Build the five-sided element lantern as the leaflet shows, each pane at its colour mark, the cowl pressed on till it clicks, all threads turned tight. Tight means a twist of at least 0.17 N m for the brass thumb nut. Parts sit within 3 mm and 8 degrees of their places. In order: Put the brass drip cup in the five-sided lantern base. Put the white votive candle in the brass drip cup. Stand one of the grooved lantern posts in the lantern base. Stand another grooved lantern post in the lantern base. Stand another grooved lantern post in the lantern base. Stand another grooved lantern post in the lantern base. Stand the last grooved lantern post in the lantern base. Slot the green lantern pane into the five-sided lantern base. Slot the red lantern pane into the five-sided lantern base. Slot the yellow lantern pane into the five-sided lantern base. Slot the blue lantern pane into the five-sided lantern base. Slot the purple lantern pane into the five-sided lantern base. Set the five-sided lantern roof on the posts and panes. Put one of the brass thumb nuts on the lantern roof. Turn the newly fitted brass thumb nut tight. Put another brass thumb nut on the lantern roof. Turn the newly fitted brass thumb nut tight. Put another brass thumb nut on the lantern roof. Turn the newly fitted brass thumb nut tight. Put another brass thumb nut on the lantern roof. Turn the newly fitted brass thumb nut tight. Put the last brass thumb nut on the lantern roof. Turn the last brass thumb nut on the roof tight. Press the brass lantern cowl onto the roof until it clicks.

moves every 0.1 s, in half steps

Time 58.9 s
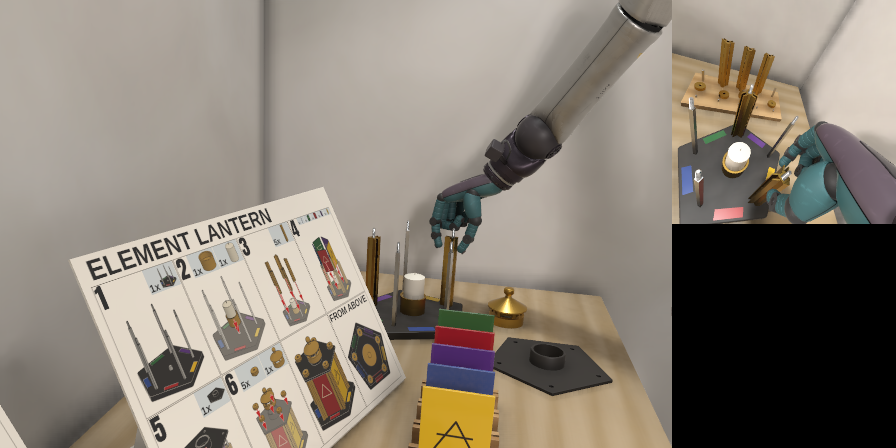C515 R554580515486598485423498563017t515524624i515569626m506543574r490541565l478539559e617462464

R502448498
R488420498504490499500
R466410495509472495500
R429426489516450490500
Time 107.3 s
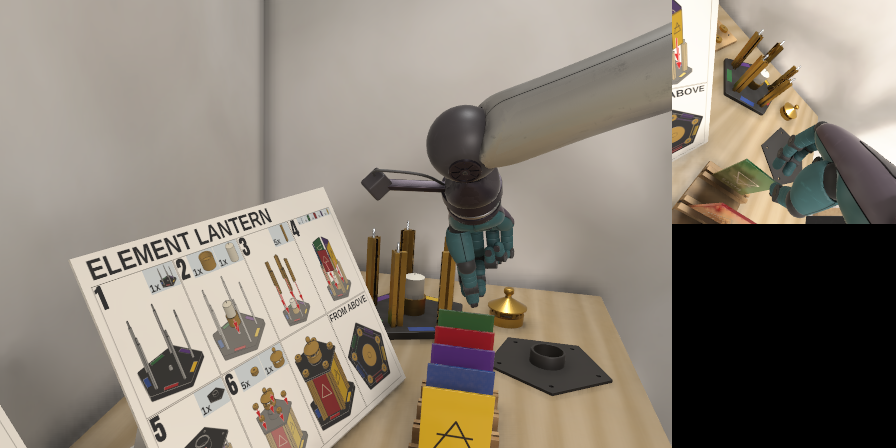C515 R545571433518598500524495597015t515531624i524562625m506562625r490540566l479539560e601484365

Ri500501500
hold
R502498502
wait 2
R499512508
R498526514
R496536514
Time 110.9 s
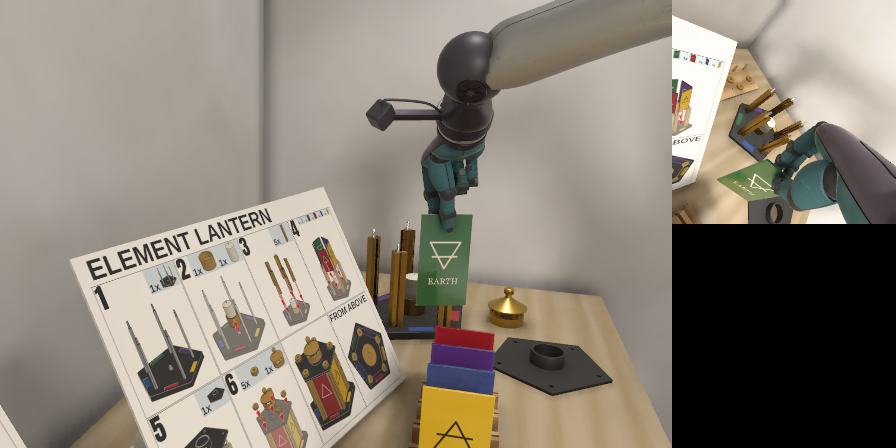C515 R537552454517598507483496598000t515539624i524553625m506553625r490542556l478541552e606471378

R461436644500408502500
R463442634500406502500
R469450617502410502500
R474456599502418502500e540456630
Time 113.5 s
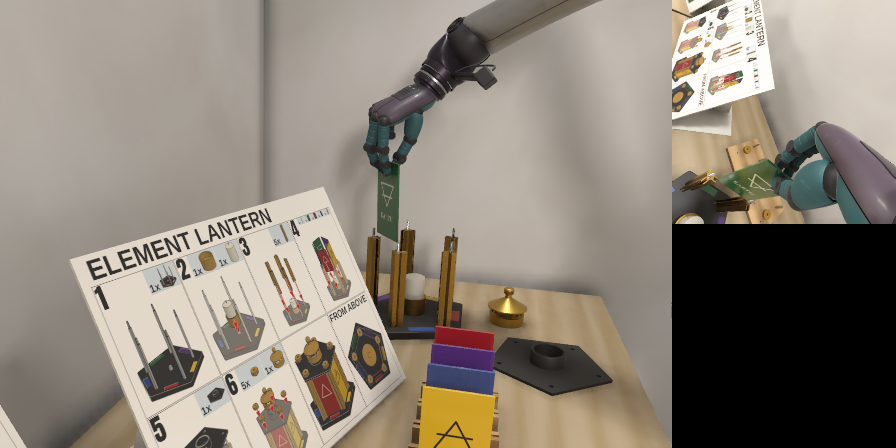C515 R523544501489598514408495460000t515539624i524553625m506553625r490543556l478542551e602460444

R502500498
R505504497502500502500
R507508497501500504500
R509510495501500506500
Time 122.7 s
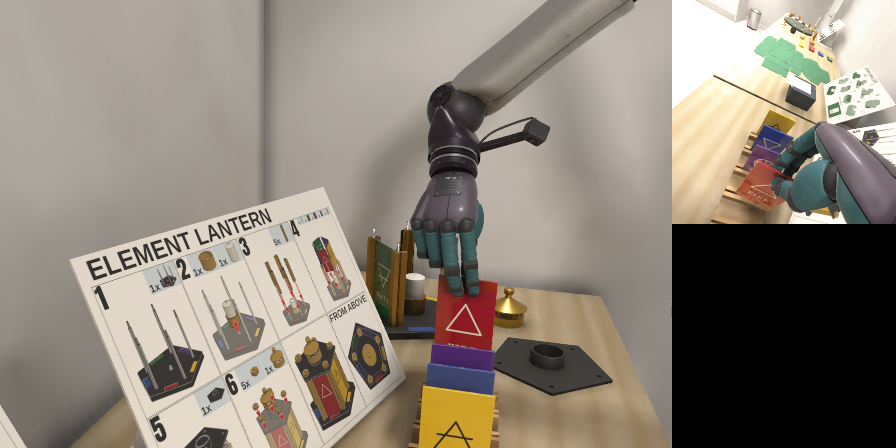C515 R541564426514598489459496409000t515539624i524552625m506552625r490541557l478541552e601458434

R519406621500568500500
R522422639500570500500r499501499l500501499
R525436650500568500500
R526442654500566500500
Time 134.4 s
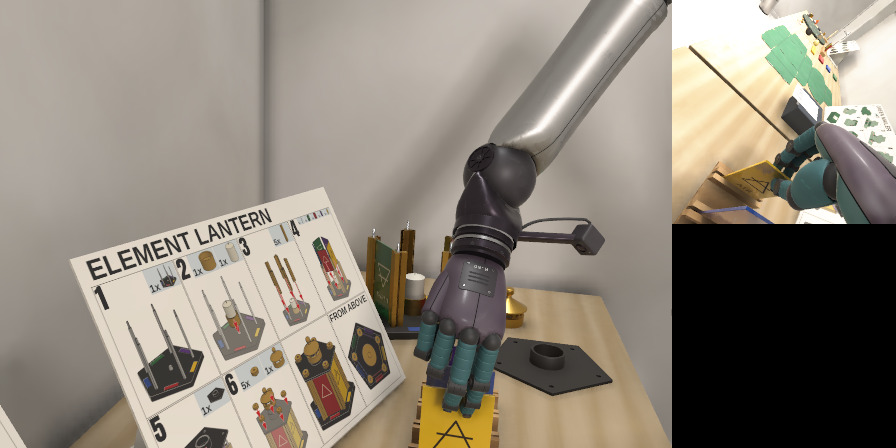C515 R532581385482598499477495403001t515537625i524553625m506554626r490540566l479539559e595461427

Rt500508497i499499499m500497498r500500499l500500499
Rt501512496i499497498m500495497r500500497l500500497
Rt501512496i499496498m500494497l501500497
Rr500500497
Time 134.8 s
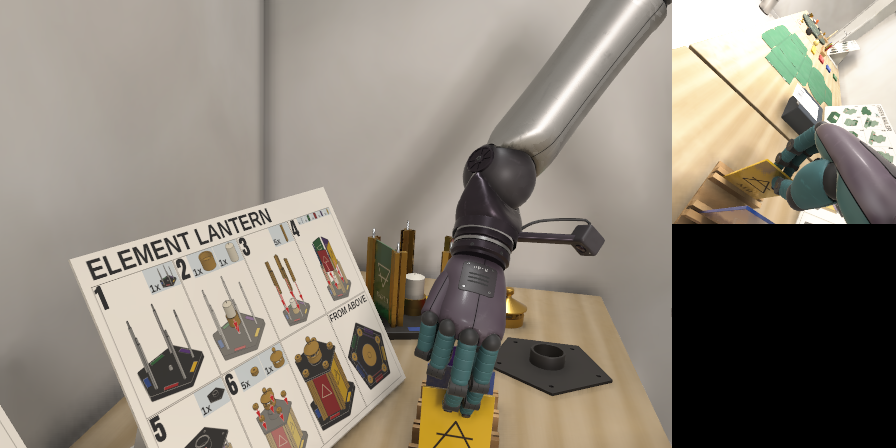C515 R532581385482598499477495403000t515540624i523554625m507553625r490540563l479539556e595461427

Rt501510497r500500497l501501498
Rl500500498
Rr500500497l500500498
Rl500500498
Rr500501497l500501498
hold
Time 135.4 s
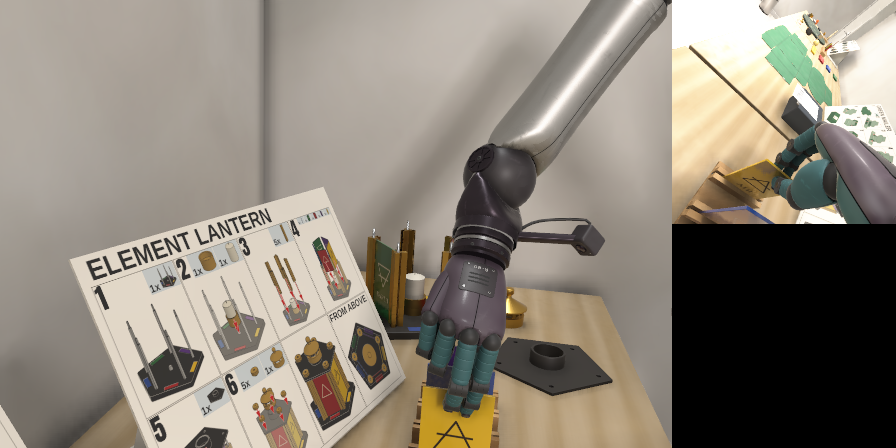C515 R532581385482598499477495403000t515540624i523554625m507553625r490540559l479540553e595461427

R502484500
R502458500r500501499l500501499
R502428500
R502404502500502500500
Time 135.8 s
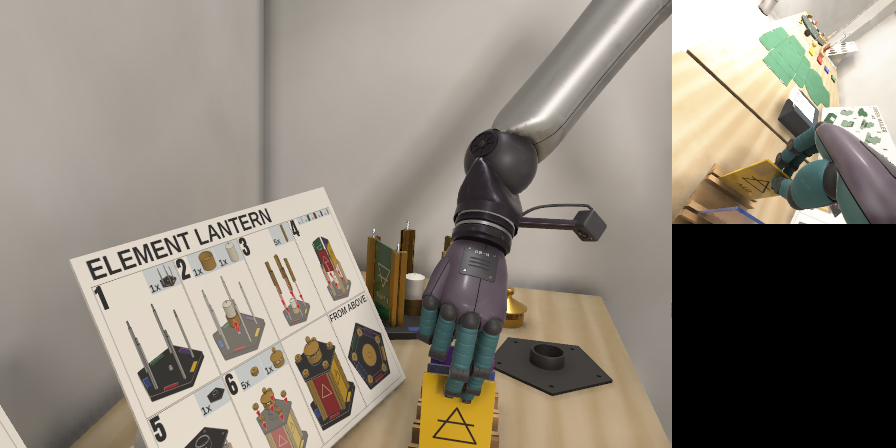C515 R532576385482598499477495403000t515540624i523554625m507553625r490541557l478542552e600458426

R503382509500504500500r499501499l500500499
R503364519500506500500
R508360542500508500500
R511370573500510500500
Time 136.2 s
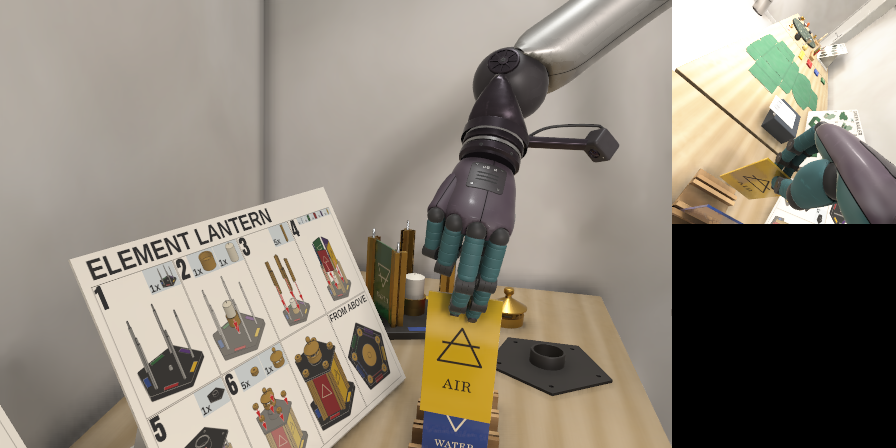C515 R532554387482598500474495404000t515540624i523554625m507553625r490542556l478542551e617453425

R513396607500510498500
R515428634500510498500
R517456648500508498500
R518476657500508500500
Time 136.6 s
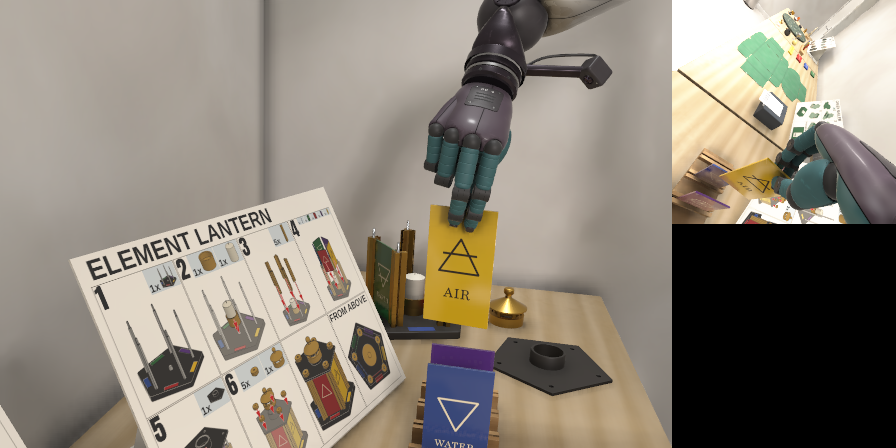C515 R534539408482598501468495405000t515540624i523554625m507553625r490542556l478542551e628451426

R517486659500508500500
R517490661500508500500
R517492661500508498500
R517490661500508500500
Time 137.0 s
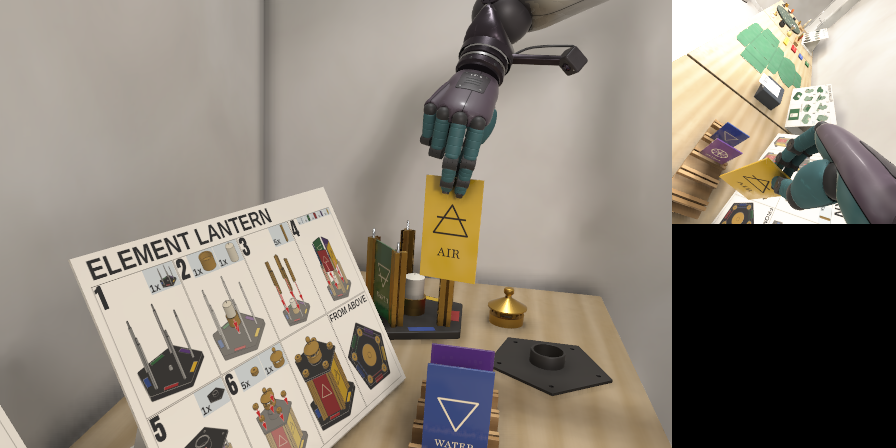C515 R537537435482598501463495407000t515540624i523554625m507553625r490542556l478542551e625452428

R517490659502508500500
R517490659502506500500e444512534
R517490659502506498500e437516541
R517490659500508498500
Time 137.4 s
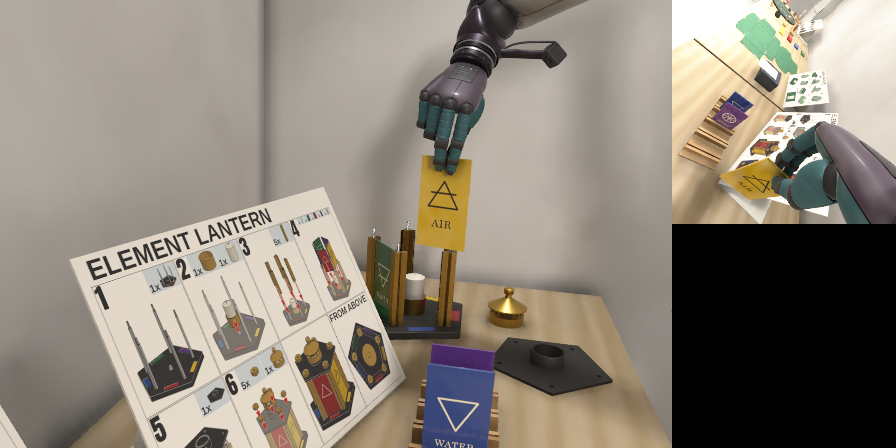C515 R539535463482598503460495409000t516540624i523554625m507553625r490542556l478542551e616454433

R519490659500508500500
R520490657500508500500
R520492657502508500500
R518496657502508500500
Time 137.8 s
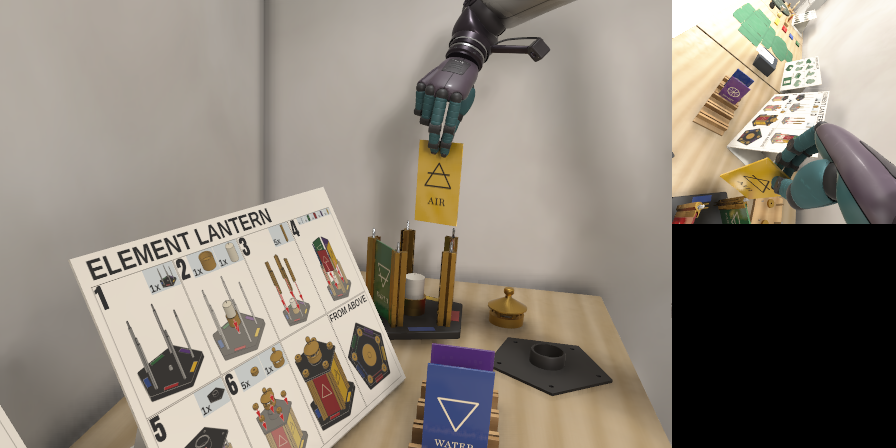C515 R542533491483598503455495411000t516540624i523554625m507553625r490542556l478542551e606459445

R519510651500508500500
R516530638500508500500
R515548610500508500500e463552577
R509558570502506500500
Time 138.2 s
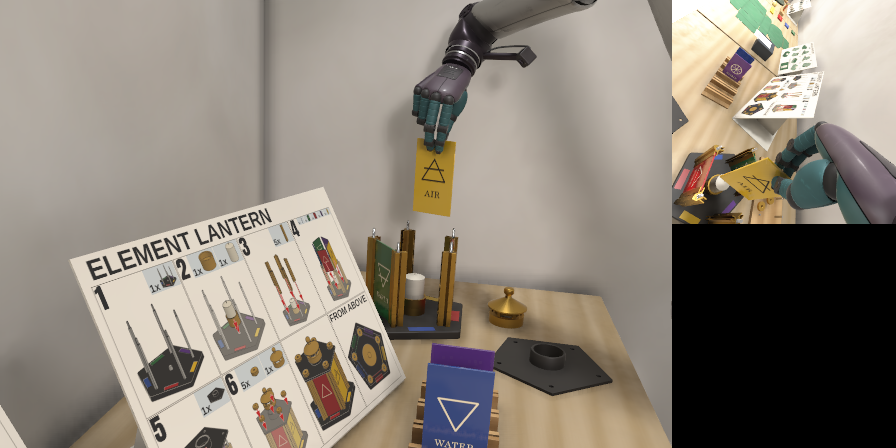C515 R544538515483598504451495413000t516540624i523554625m507553625r490542556l478542551e598468461

R507550533502504500500
R504530511
hold
hold
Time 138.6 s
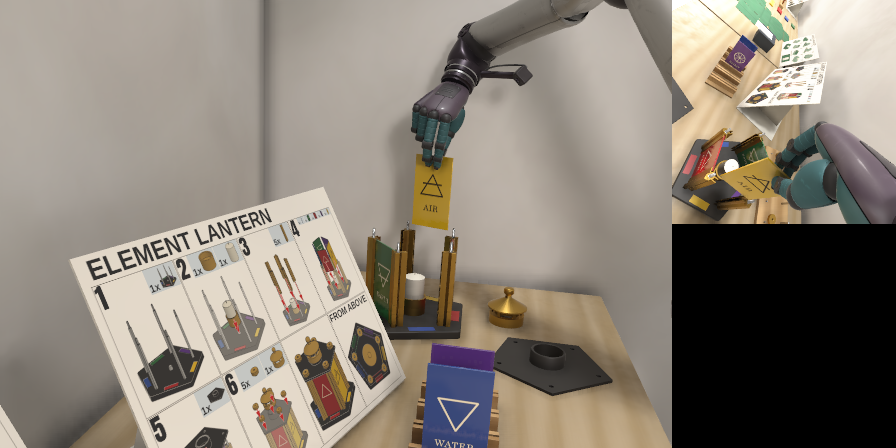C515 R545544520483598504449495414000t516540624i523554625m507553625r490542556l478542551e596471465

R500498498
hold
hold
R502500498500498500500
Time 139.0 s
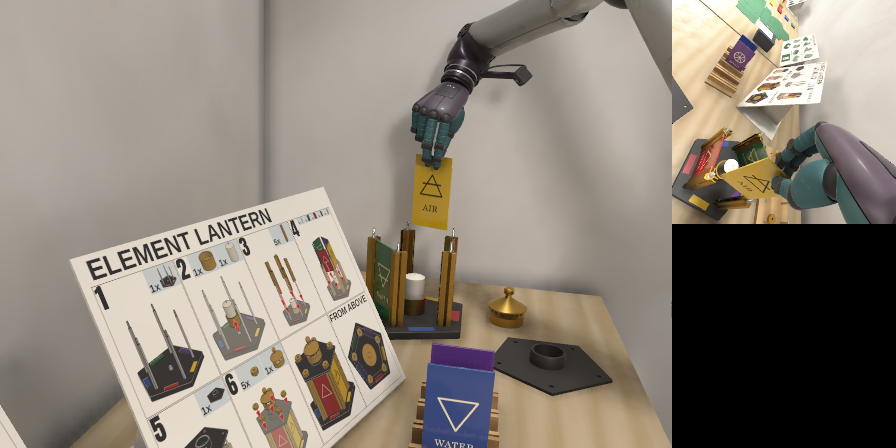C515 R545544520483598505449495414000t516540624i523554625m507553625r490542556l478542551e596471465

R504504501500494500500
R506508501500490500500
R506508501502488500500
R506508499
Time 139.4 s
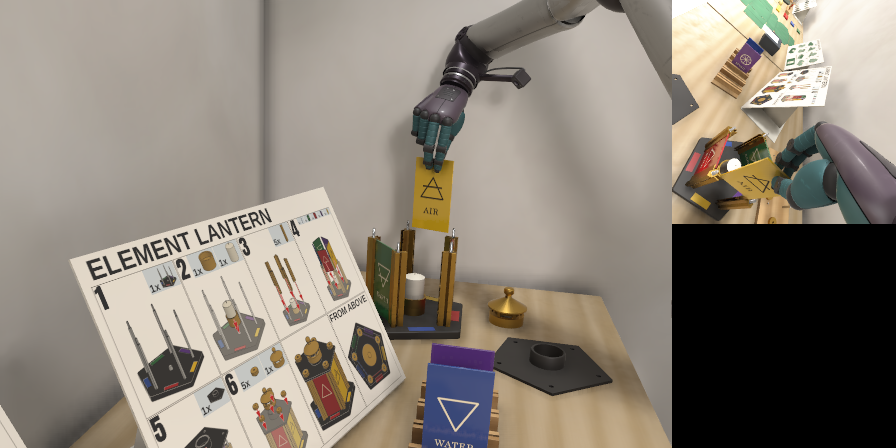C515 R545546520482598504454496411000t516540624i523554625m507553625r490542556l478542551e596472466

R504510499
R502512498
R502512498
R502510498
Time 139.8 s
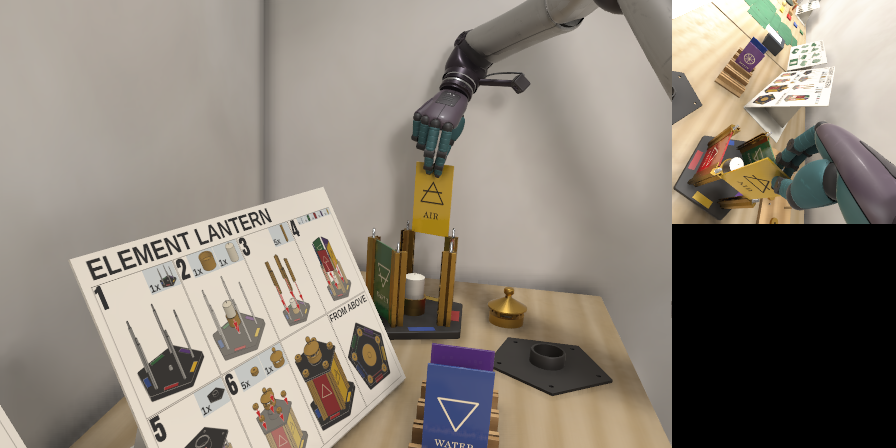C515 R546548520483598504455496411000t516540624i523554625m507553625r490542556l478542551e595472467

R502508498
R502506498
hold
hold
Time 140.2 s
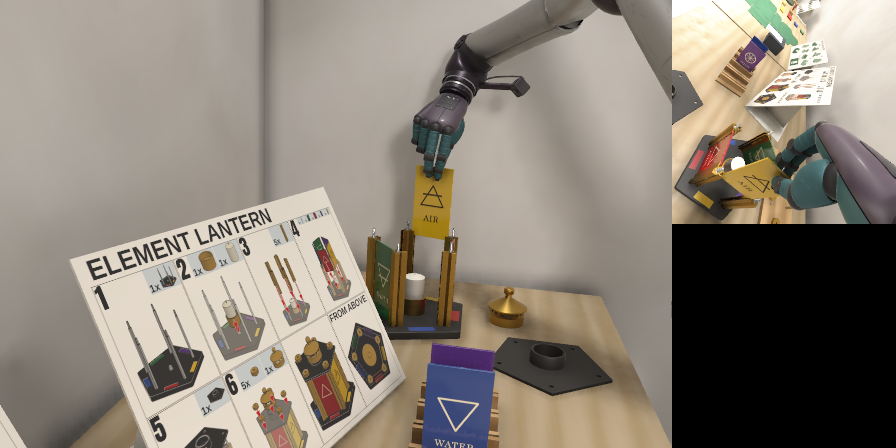C515 R546549520483598504455496411000t516540624i523554625m507553625r490542556l478542551e595473467

hold
hold
hold
R501498496
R501498494
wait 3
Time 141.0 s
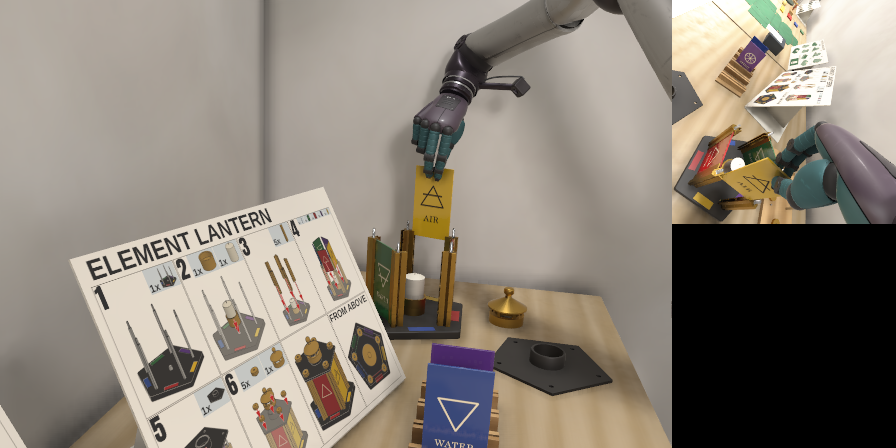C515 R546549520483598504455496411000t516540624i523554625m507553625r490542556l478542551e595472467

R502524498
R502550498
R502572500498500500500
R502578500
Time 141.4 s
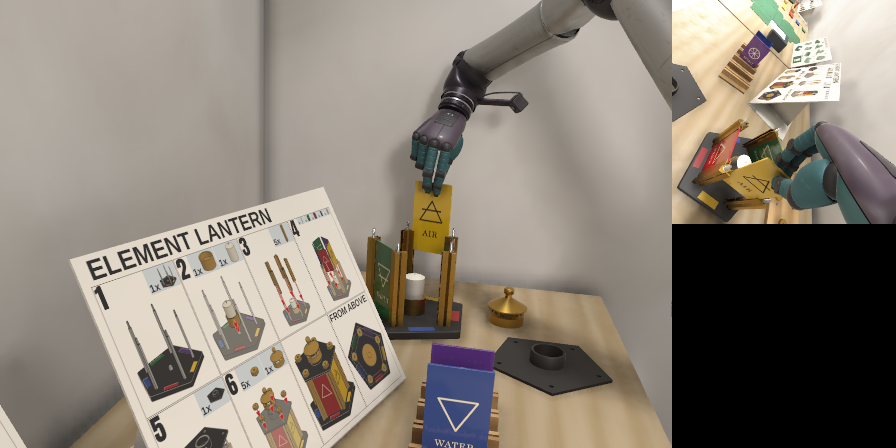C515 R546556520483598504455496411000t516540624i523554625m507553625r490542556l478542551e594474469

R502580498e478530521
R502580498e479530519
R504578499e480532521
R502574500e484532524
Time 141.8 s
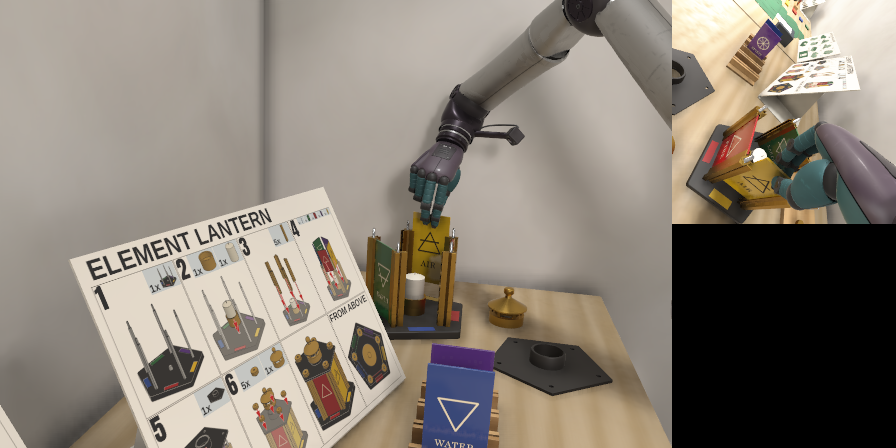C515 R546572520483598503455495411000t516540624i523554625m507553625r490542556l478542551e591480472

R502560500e487526520
R502542498e490520515
R502522498
R502508498500500502500
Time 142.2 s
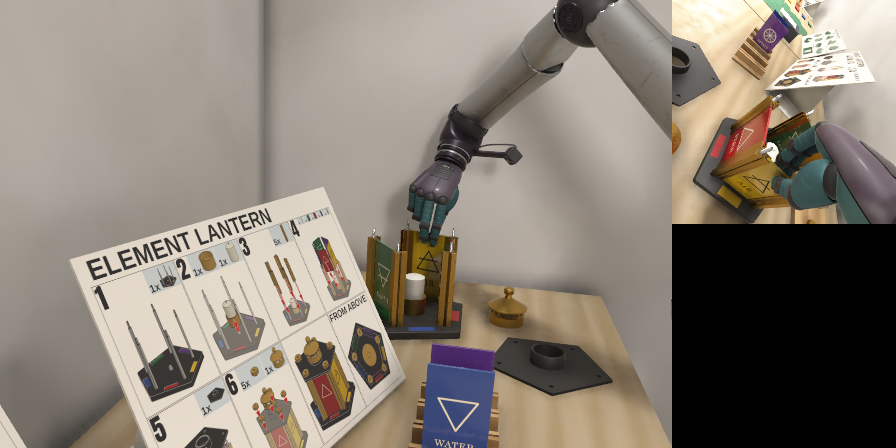C515 R546579520483598503455495411000t516540624i523554625m507553625r490542556l478542551e589483475

R502500498
hold
Rt499510497r500501500
hold
Rt500505499i500498500m499497499
Rt501500500i500499500m500499500r500499500
Rt500498500i500502500m500502500
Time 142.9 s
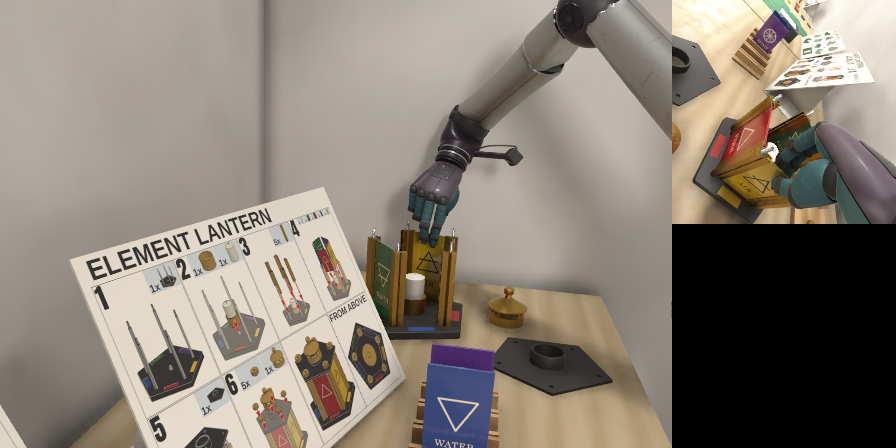C515 R546580520482598503455495411000t515539625i524555625m506554625r490543556l478542551e589483475

Rt500496499i500504499m500504499
Rt500493499i500508499m500509499r500499502l500499501
Ri500506500m500507500l501498505
Rr500499506l501498505
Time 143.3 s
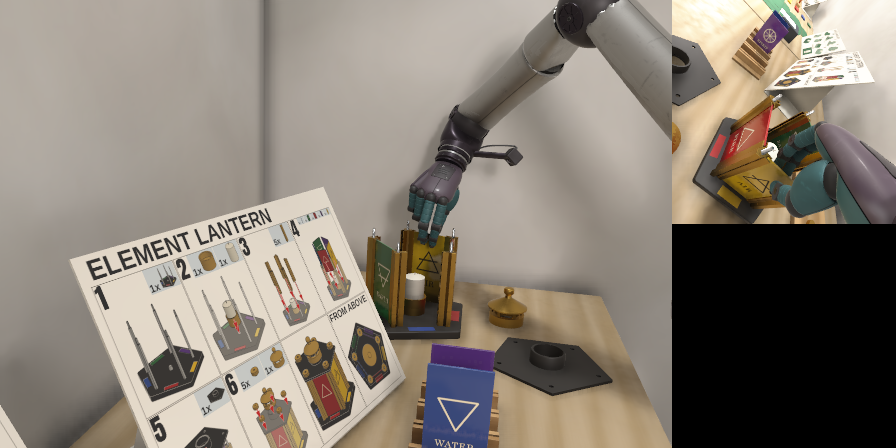C515 R546580520482598503455495411013t516533624i524561624m507561625r490541558l478540553e589483475

Rr500499504l501498504
Rl500500504
Rt499500501r500500502
Rr500500502l501500502
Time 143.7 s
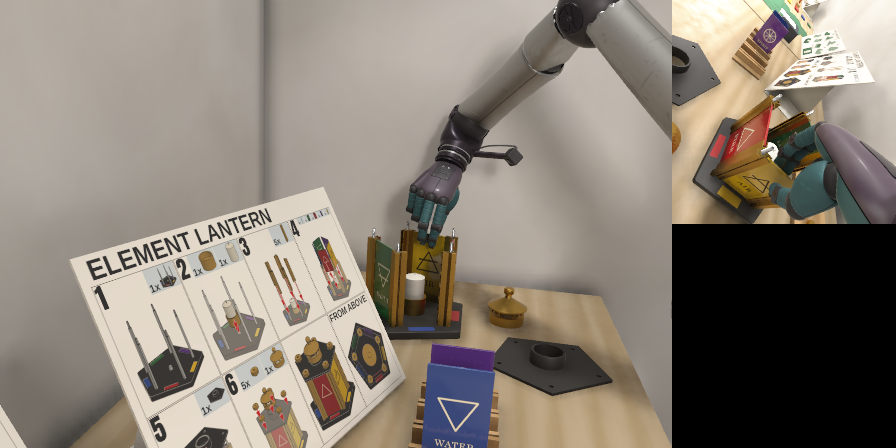C515 R546580520482598503455495411016t516531624i524562625m506562625r490540562l478539558e589483475

Rr500500502l501500501
Rr500500502
Rr500500502l500500501
R502494498r500500502
R502466498
R501436492
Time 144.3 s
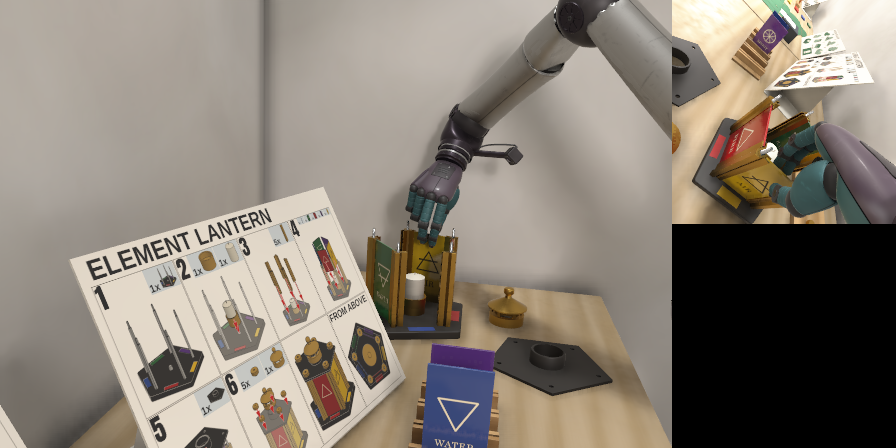C515 R546578520482598503455494411016t515532625i524562625m506562625r490540566l479539560e589483475

R498420463500496498500
R494428426499494496500
R490452387497492493500e508442422
R487476362497492493500e508444414
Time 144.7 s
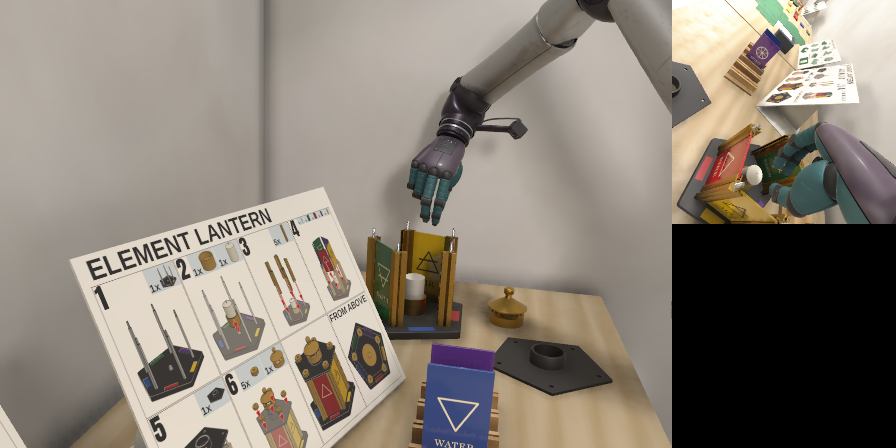C515 R545566510484599502458495410016t515532625i524562625m506562625r490540566l479539560e592474465

R488494348497492493500e512448415
R486504344497492493500e517452418
R486506344497492493500e520458424
R488508344497492495500e522464428
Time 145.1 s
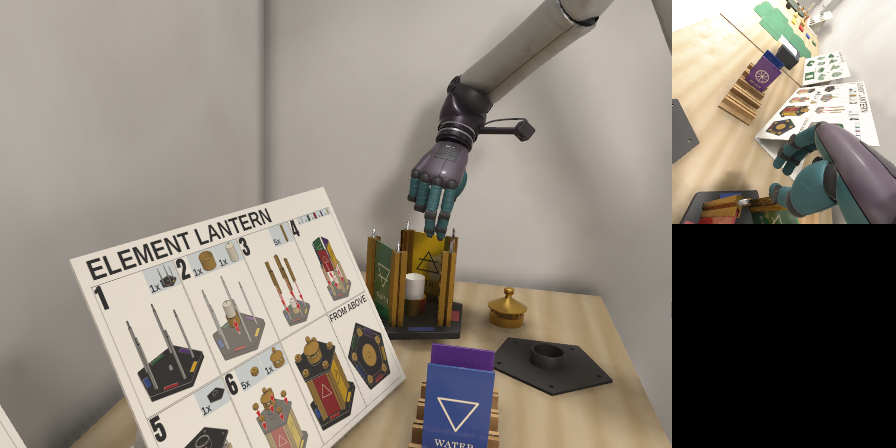C515 R542566484488599500462495408016t515532625i524562625m506562625r490540566l479539560e595465451

R488506344497492495500
R488506344497492495500
R486506344497492493500
R486508344497492493500
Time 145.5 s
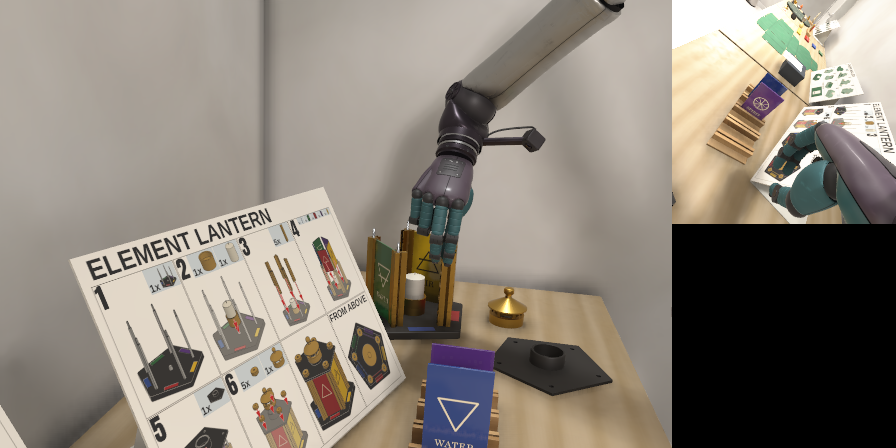C515 R540568456491600498466495406015t515532625i524562625m506562625r490540566l479539560e599460440

R486508344497492493500
R488506344499492496500
R488506346499492496500
R488506346499492496500e503496458
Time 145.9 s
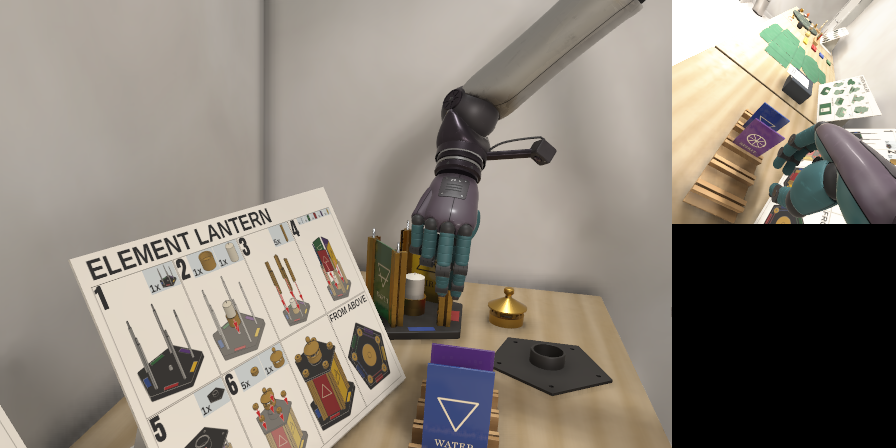C515 R538569429495600497471496405015t515532625i524562625m506562625r490540566l479539560e602458432

R489508350497494495500e494500459
R490506359497494495500
R493504381497494495500
R494502408
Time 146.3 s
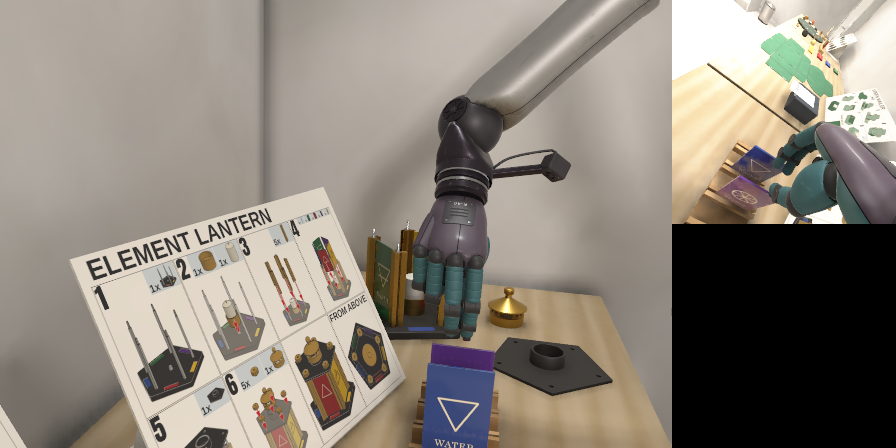C515 R536571404498600496474495403015t515532625i524562625m506562625r490540566l479539560e601458426

R497502445
hold
hold
hold
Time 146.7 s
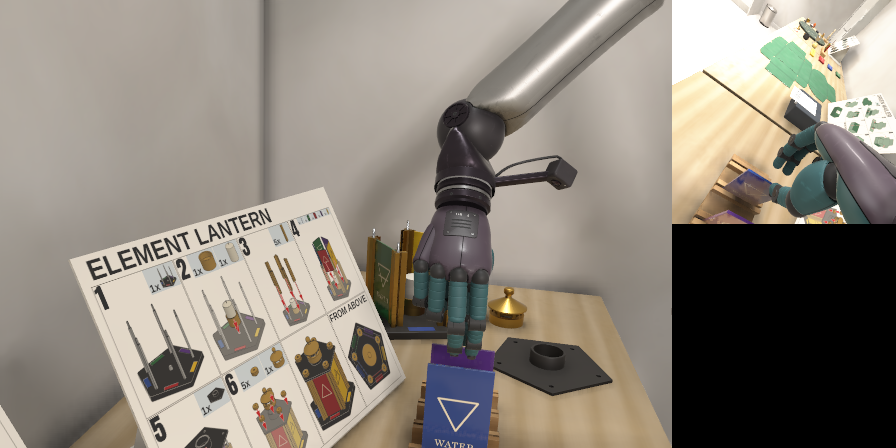C515 R535571397499600495475495403015t515532625i524562625m506562625r490540566l479539560e600458424

R504498503500498500500
hold
hold
R502498500
R502510500
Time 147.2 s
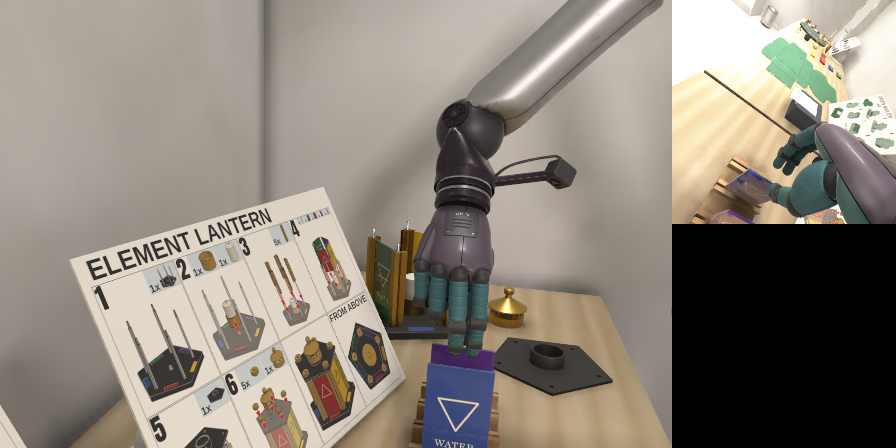C515 R535571397499600495476495403015t515532625i524562625m506562625r490540566l479539560e600458424

R500530500
R502548500
R502554500
R502544500
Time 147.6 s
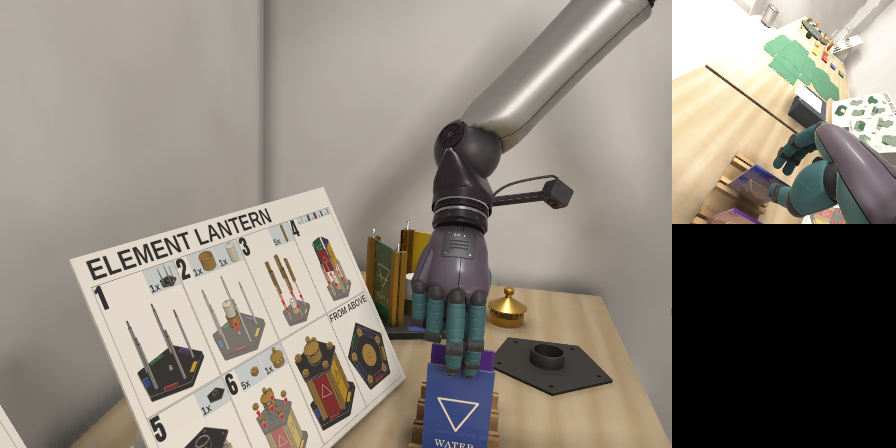C515 R535578397499600495476495403015t515532625i524562625m506562625r490540566l479539560e595460425

hold
hold
hold
R504500503t500506500i500497501m500496501
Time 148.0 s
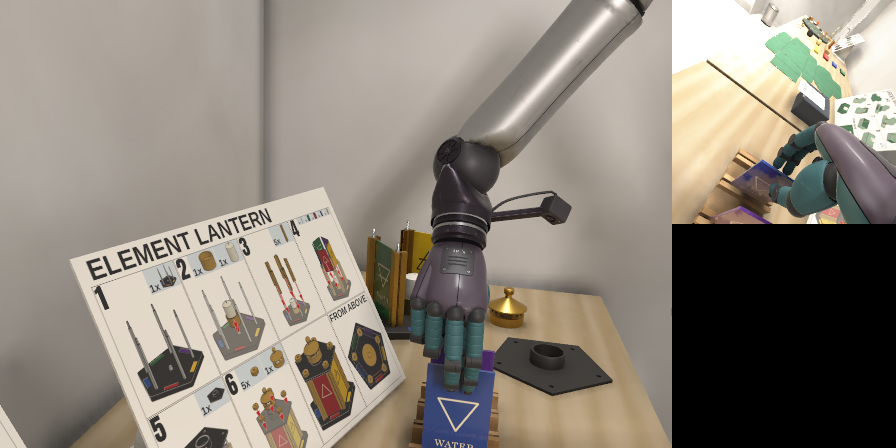C515 R535581397499600495476495403015t515532625i524562625m506562625r490540566l479539560e593462425

hold
Rt500506500i500495500m500495500
Rt500506500i500493500m500494500
R502498500t500506500i500494500m500494500
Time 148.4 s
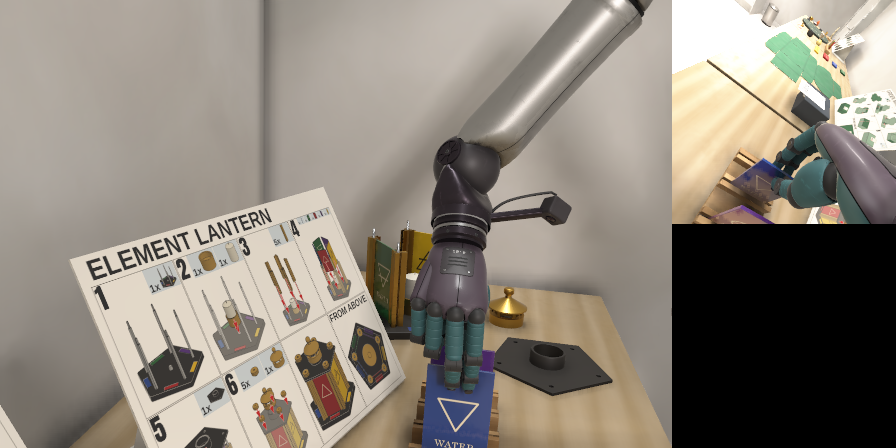C515 R535581397499600495476495403003t515539625i524557626m507556626r490540566l479539560e592462425

Ri500494500m500494500
Rt501505498i499498499m500498498
Rt501510496i499497498m499497497r500500498l500501498
Rt502515494i499495497m499495496r500500497l501500497
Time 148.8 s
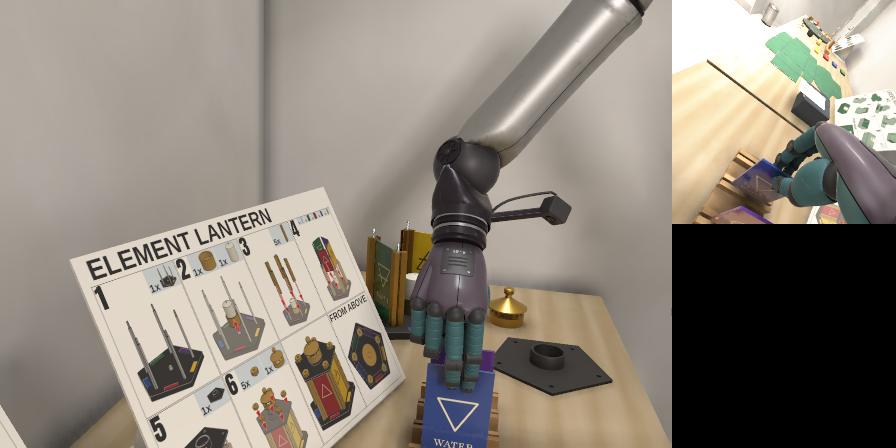C515 R535581397499600495476495403000t515541625i524555626m506555625r490540565l478539559e592462425

Rt501513495r500500497l501500497
Rr500500497l501501497
Ri498494498r500500497l501500497
Rr500500497l500500498
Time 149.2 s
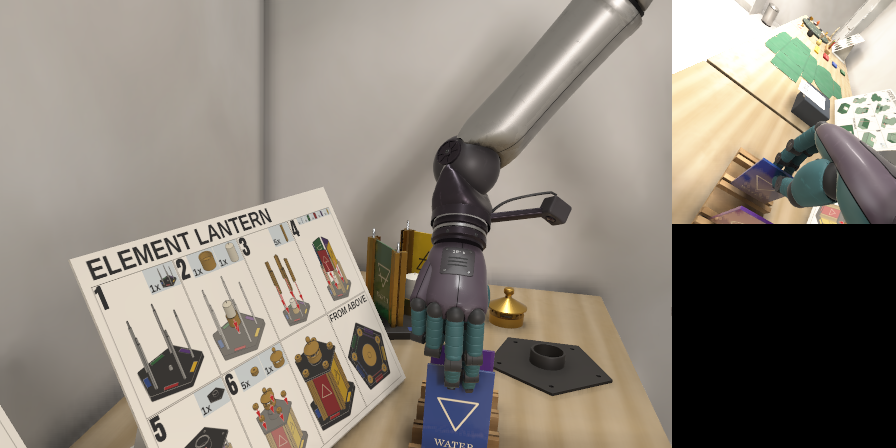C515 R535581397499600495476495403000t515541624i524555626m506555625r490540561l479540555e592462425

Rr500500497l500500498
R502498502
R501498504r500501498l500501498
hold
hold
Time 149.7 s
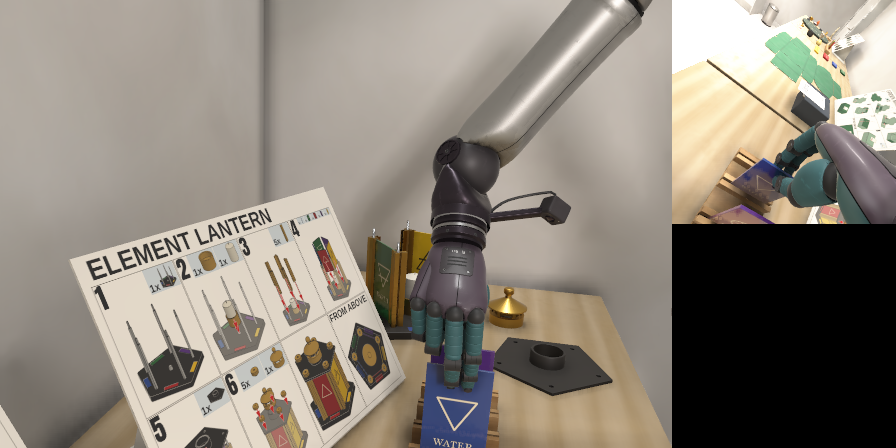C515 R535581397499600495476495403000t515541624i524555626m506555625r490541558l479541552e592462425

R504498503r500501499l500501499
hold
hold
R502472502r499501499
R502444502500502500500
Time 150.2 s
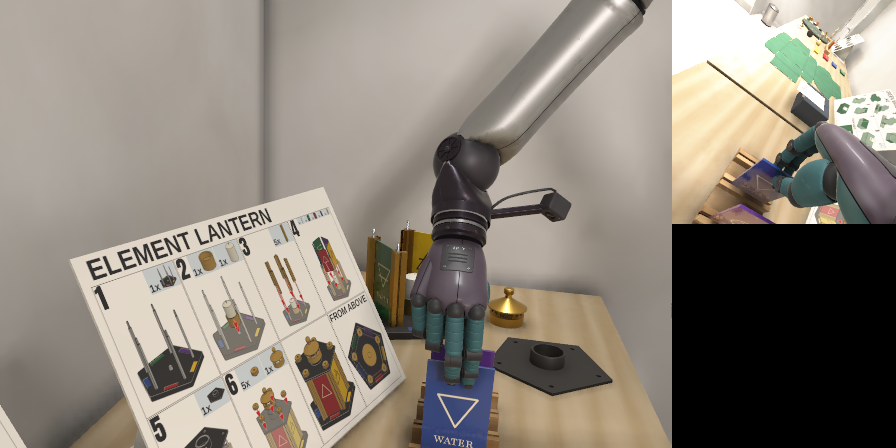C515 R535580397499600495476495403000t515541624i524555626m506555625r490542557l478541552e593461425

R502412500500518500500
R504392501500538500500
R504370501500560500500
R504358503500576500500
